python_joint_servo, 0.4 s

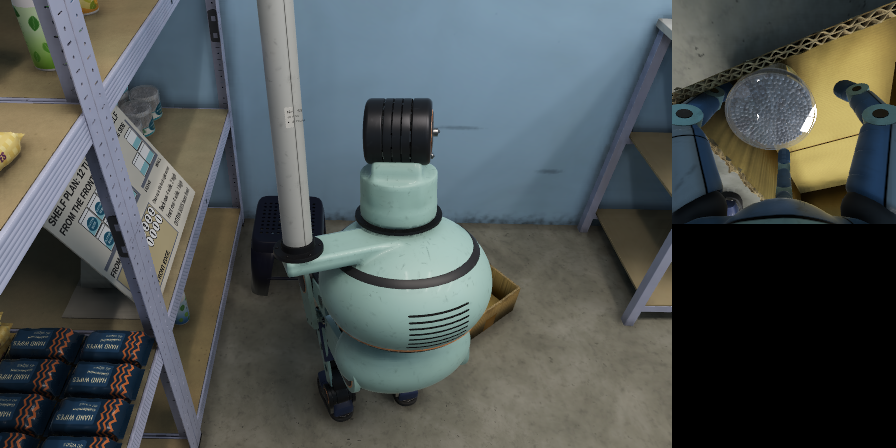R joints 27 112 31 17 22 78, 394 -264 74, 6 -3 -100, -48 -88 0, 121, tips 0 -69 147, 59 34 147, -59 34 146. Torso joints 22. Base. Camera -793 362 1393, 71 -23 -66, -29 -96 2
arm.servo_j([0.464, 1.950, 0.541, 0.289, 0.381, 1.356])
arm.gripper.move(0.121)
arm.move_thumb(0.000, -0.069, 0.147)
arm.move_index(0.059, 0.034, 0.147)
arm.move_middle(-0.059, 0.034, 0.146)
torso.move(0.022)
base.move(0.000, 0.000, 0.000)

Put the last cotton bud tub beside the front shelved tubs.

arm.servo_j([0.464, 1.950, 0.541, 0.289, 0.381, 1.358])
arm.gripper.move(0.096)
arm.move_thumb(0.000, -0.063, 0.147)
arm.move_index(0.045, 0.026, 0.147)
arm.move_middle(-0.045, 0.026, 0.146)
